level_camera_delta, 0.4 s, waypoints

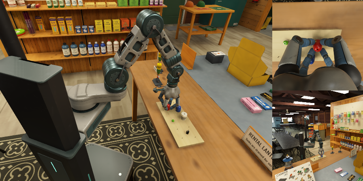R 213 685 752, 0 100 0, 54 0 84, 28, tips 0 -24 157, 24 0 157, 0 23 157, -23 0 158. Base. Camera 1505, 1 60 80, 100 -2 0

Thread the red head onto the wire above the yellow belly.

R500489500500499499485t500505499i493500497m500493497r507500497 B500500500
